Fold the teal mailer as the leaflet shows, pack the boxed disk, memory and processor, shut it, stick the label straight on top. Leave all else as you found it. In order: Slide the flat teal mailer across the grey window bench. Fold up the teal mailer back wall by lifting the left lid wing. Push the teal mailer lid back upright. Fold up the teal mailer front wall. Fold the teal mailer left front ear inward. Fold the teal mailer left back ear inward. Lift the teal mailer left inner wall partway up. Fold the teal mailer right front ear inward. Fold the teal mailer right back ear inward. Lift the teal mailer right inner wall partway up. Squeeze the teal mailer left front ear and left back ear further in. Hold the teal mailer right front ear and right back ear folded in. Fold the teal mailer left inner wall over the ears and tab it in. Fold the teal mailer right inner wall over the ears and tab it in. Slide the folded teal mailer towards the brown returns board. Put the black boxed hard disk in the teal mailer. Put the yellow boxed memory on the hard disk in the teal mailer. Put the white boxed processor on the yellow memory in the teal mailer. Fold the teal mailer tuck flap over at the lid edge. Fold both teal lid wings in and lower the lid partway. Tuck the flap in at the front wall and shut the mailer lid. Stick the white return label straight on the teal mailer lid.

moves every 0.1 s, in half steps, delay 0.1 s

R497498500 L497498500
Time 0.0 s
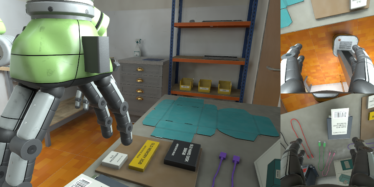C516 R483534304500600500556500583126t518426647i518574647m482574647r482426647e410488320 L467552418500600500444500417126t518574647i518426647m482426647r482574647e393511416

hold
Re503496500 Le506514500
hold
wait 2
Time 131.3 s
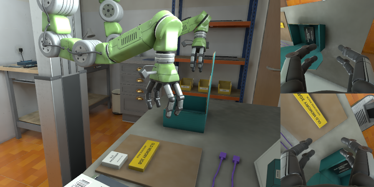C516 R519556404501600501439500579074t518453647i518544646m482544646r482457646e454515440 L574536505486593465534537586055t518536646i518465646m482465646r482535646e509497540

R454512437497460500500t500506500i500491500m500491500r500509500
R459516438497460500500t500505500i500498500m500498500r500502500
R463526442499460502500t500504500i500496500m500495500r500504500
R471532445500460500500t500502500i500502500m500501500r500498500
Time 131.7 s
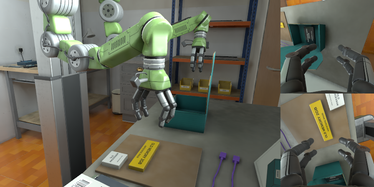C516 R511560391500600500419500559065t518458647i518539646m482539647r482461646e452519436 L574536505486593465534537586055t518536646i518465646m482465646r482535646e509497540

R475538447498460499500i500501500
R478538452498464499500
R485524471497476500500m500501500
R494508489
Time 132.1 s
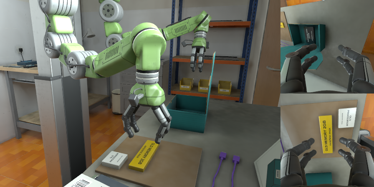C516 R507567381500600501408500538064t518459647i518540646m482539647r482460646e452525432 L574536505486593465534537586055t518536646i518465646m482465646r482535646e509497540

hold
R499498504500500500500
hold
R499498502
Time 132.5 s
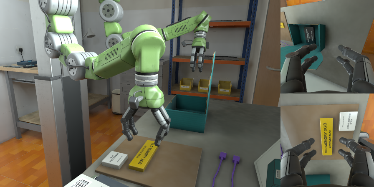C516 R507567381500600500407500537064t518460647i518540646m482539647r482460646e452525432 L574536505486593465534537586055t518536646i518465646m482465646r482535646e509497540

R498500499t500503500i500498500m500498500r500502500
R498514499i500495500m500495500r500505500
R497530497t500502500i500498500m500498500r500502500
R496540499t500503500i500496500m500496500r500504500
R497538500t500501500i500500501m500501500r500500501
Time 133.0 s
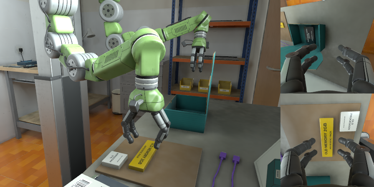C516 R506570381500600500407500537059t518462647i518537646m482537647r482463646e452526432 L574536505486593465534537586055t518536646i518465646m482465646r482535646e509497540

R497538500i500501500m500501500r500499500
R498532499i500501500m500501500r500499500
R499518502
R499504502
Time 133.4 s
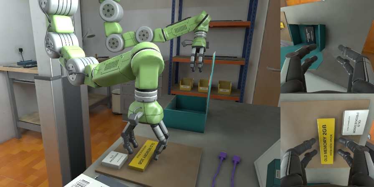C516 R506579380500600500407500537058t518463647i518537647m482537647r482463647e451530433 L574536505486593465534537586055t518536646i518465646m482465646r482535646e509497540

hold
Rt500503500i500497500m500497500r500503500
Rt500505500i500495500m500495500r500505500
Rt500505500i500495500m500495500r500505500
Rt500505500i500495500m500495500r500505500
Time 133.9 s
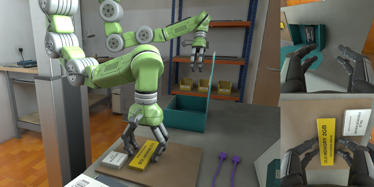C516 R506579381500600500407500537051t518467647i518534647m482534647r482466647e451530433 L574536505486593465534537586055t518536646i518465646m482465646r482535646e509497540

Rt500505500i500495500m500495500r500505500
Rt500505500i500495500m500495500r500505500
Rt500505500i500495500m500495500r500505500
Rt500505500i500495500m500495500r500505500
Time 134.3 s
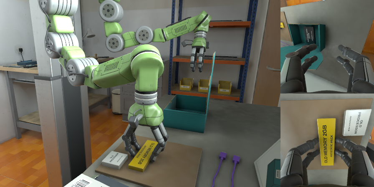C516 R506579381500600500407500537041t518472647i518529647m482529647r482471647e451530433 L574536505486593465534537586055t518536646i518465646m482465646r482535646e509497540

Rt500501499i500498499m500498499r500502499
Rt500505499i500491498m500492498r500508498
Rt500510497i500485496m500485496r500514496
Rt500513496i500482495m500482495r500518495
Rm500483495
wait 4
R500498503
hold
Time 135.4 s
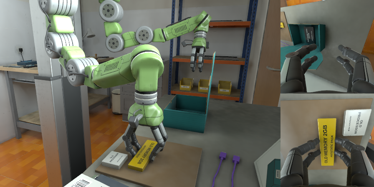C516 R506579381500600500407500537037t518474646i518527647m482526646r482474646e451530433 L574536505486593465534537586055t518536646i518465646m482465646r482535646e509497540

hold
hold
R499454504
R501412511
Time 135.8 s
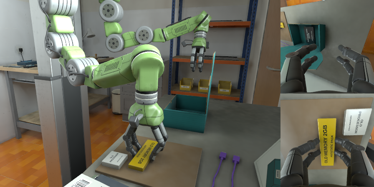C516 R507577381500600500407500537037t518474646i518527647m482526646r482474646e451529433 L574536505486593465534537586055t518536646i518465646m482465646r482535646e509497540

R509396532
R521414558
R537438580
R548458592
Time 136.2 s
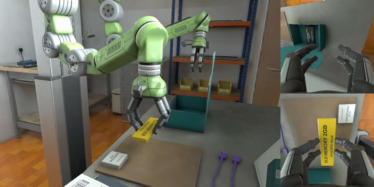C516 R510560389501600499407501537037t518474646i518527647m482526646r482474646e452522434 L574536505486593465534537586055t518536646i518465646m482465646r482535646e509497540

R555476595
R562486596
R565492593
R563492592
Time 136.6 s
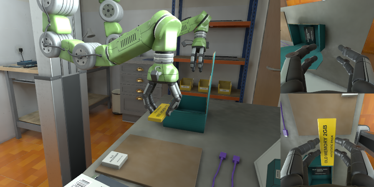C516 R524556410500600499407500537037t518474646i518527647m482526646r482474646e457516442 L574536505486593465534537586055t518536646i518465646m482465646r482535646e509497540

R561494592501498498500
R559496594
R558500595
R557504597
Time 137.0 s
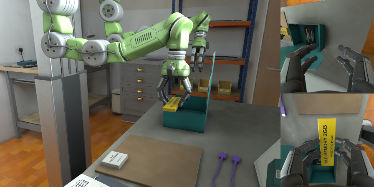C516 R536555429500600500407500537037t518474646i518527647m482526646r482474646e464513448 L574536505487593465534537586055t518536646i518465646m482465646r482535646e509497540

R555508595
R555508595
R555508595
R550508589
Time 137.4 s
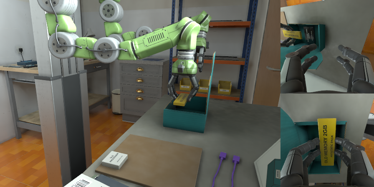C516 R547557447500600500407500537037t518474646i518527647m482526646r482474646e471512453 L574536505487593465534537586055t518536646i518465646m482465646r482535646e509497540

R531504559
Re510478506
Re501482498
hold
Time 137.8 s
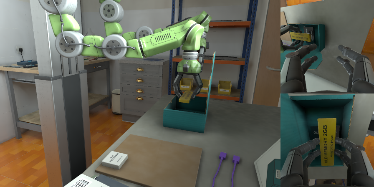C516 R553558457500600500407500537037t518474646i518527647m482526646r482474646e476509458 L575536505486593465534538586055t518536646i518465646m482465646r482535646e509497540

hold
hold
hold
R498498499
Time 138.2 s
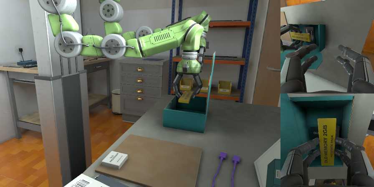C516 R552558457500600500407500537037t518474646i518527647m482526646r482474646e476509457 L574536505486593465534537586055t518536646i518465646m482465646r482535646e509497540

R497498497
hold
R497500497
hold
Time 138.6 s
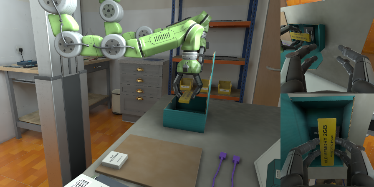C516 R553558456500600500407500537037t518474646i518527647m482526646r482474646e476509457 L574536505486593465534537586055t518536646i518465646m482465646r482535646e509497540

hold
R503528497
R507558495
R504570495
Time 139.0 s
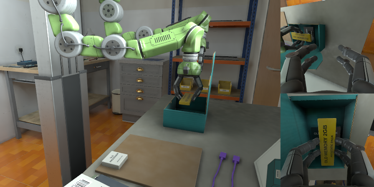C516 R553562456500600500407500537037t518474646i518527647m482526646r482474646e476510457 L574536505486593465534537586055t518536646i518465646m482465646r482535646e509497540

R501562498
R497550500
R496538499t500508498i500487497m500487497r500513497
R496520499t500503499i500495499m500496499r500504499
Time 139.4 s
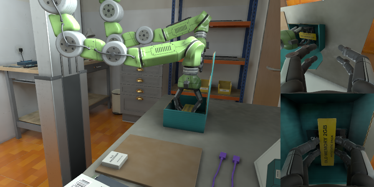C516 R554574456500600500407500537037t518474646i518527647m482526646r482474646e477515457 L574536505486593465534537586055t518536646i518465646m482465646r482535646e509497540

R497506500t500499500i500501500m500501500r500499500
Rt500499500i500501500m500501500r500499500
Rt500498500i500502500m500502500r500498500
Rt500498500i500502500m500502500r500498500
Rt500495500i500505500m500505500r500494500
Rt500490500i500510500m500510500r500490500
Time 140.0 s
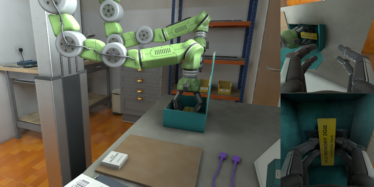C516 R554576456500600500407500537043t518471647i518530647m482530647r482470647e476517457 L574536505486593465534537586055t518536646i518465646m482465646r482535646e509497540

hold
hold
hold
hold
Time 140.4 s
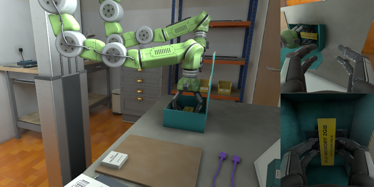C516 R554576456500600500407500537061t518462647i518539647m482538647r482462647e476517457 L574536505486593465534537586055t518536646i518465646m482465646r482535646e509497540

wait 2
R497462500
R497426500
R498406499
R492414493500502500500t500499500
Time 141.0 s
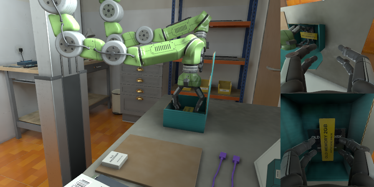C516 R554567456501600500407501537062t518461647i518539647m482539647r482461647e477512457 L574536505486593465534537586055t518536646i518465646m482465646r482535646e509497540

R478442470500516500500
R461474445500532503500i500501500m500501500r500499500
R448492429500540503500
R448494426502540501500t500499500m500502500r500498500
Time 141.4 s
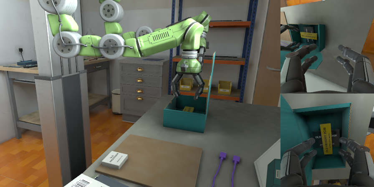C516 R550557450501600500412501547063t518461647i518539647m482539647r482461647e474509455 L574536505486593465534538586055t518536646i518465646m482465646r482535646e509497540

R448494426500540500500i500501500
R449492427500540500500t500499500
R445492426499542502500t500499500i500501500
R442494426499542502500t500499500i500502500m500501500r500499500
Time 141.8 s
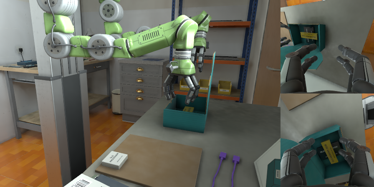C516 R540555435501600500428501570064t518460647i518540647m482540647r482460647e465509450 L574536505486593465534537586055t518536646i518465646m482465646r482535646e509497540

R434498424500540500500
R426500420500540500500t500499500m500501500r500499500
R418502418500540503500m500501500r500499500e458518482 Le503498500
R413502420500538503500t500499500i500501500r500499500
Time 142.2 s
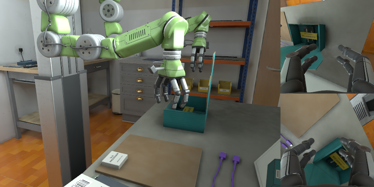C516 R525555417501600500455500589067t518459647i518542647m482541647r482459647e454510445 L574536505486593465534538586055t518536646i518465646m482465646r482535646e509497540

R412504421499536502500t500499500m500501500r500499500
R412504421500536500500t500499500i500501500m500502500r500498500
R411506420500536500500
R413506420499538502500t500499500i500501500
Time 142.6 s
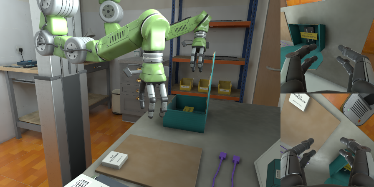C516 R510556403501600500477500597068t518458647i518542647m482542647r482458647e446512443 L574536505486593465534537586055t518536646i518465646m482465646r482535646e509496540

R419510422499538502500
R427516426499538502500t500499500i500502500m500501500r500499500
R441526431499540502500t500499500
R456534438499542502500t500499500m500501500r500499500
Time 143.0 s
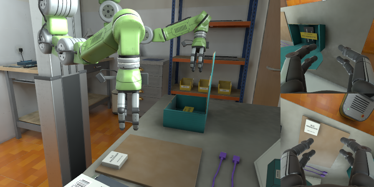C516 R493558387501600501504499600070t518457647i518543647m482543647r482457647e441513441 L574536505486593465534537586055t518536646i518465646m482465646r482535646e509497540

R469540444499542502500t500499500m500501500r500499500
R477540451499538502500
R486526470497524500500
R494510489
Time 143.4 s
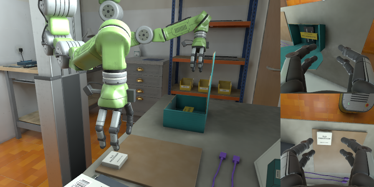C516 R486567373500600501535499594072t518456647i518544647m482544647r482456647e441516435 L574536505487593465534537586055t518536646i518465646m482465646r482535646e509497540

hold
hold
hold
hold
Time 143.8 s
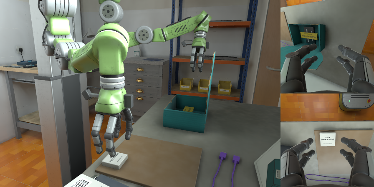C516 R486567373500600500536500593072t518456647i518544647m482544647r482456647e441516435 L574536505487593465534537586055t518536646i518465646m482465646r482535646e509497540

hold
R500500503
hold
hold
hold
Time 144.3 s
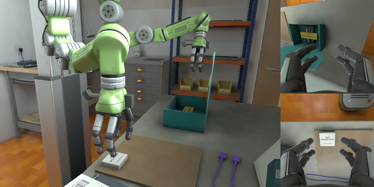C516 R486567373500600499536500593072t518456647i518544647m482544647r482456647e441517435 L574536505486593465534537586055t518536646i518465646m482465646r482535646e509497540

R496518502
R494538500500502500500
R496544499
R498536499
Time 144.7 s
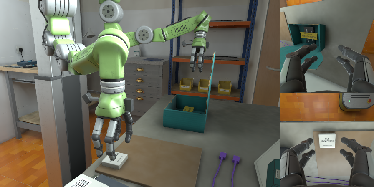C516 R485571373500600500536500593072t518456647i518544647m482544647r482456647e440518435 L574536505486593465534537586055t518536646i518465646m482465646r482535646e509497540

R499532502
R499526502
R499516502
hold
